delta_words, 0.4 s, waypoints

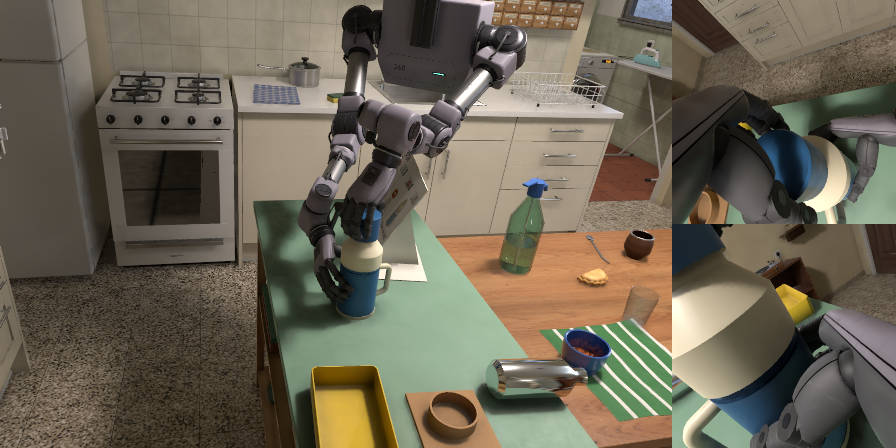R 104 683 1029, 80 43 -42, -47 0 -88, 86, tips 15 -1 125, 25 101 125, 5 99 126, -15 98 123, -38 93 107. L 106 524 1026, 17 97 15, 73 -23 65, 77, tips 15 -1 124, 25 -92 125, 5 -93 125, -15 -92 122, -37 -89 109. Base. Camera 1582, 4 46 89, 100 -8 0

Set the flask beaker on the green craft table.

R right 0 tipaway 0 close 15t502542496i503484503m498486500r498493501l500500500 L right 1 down 1 away 1 tipnear 3 cw 50 tipleft 11 close 1t500500500i500500500m500500500r500500500l500500500 B500500500
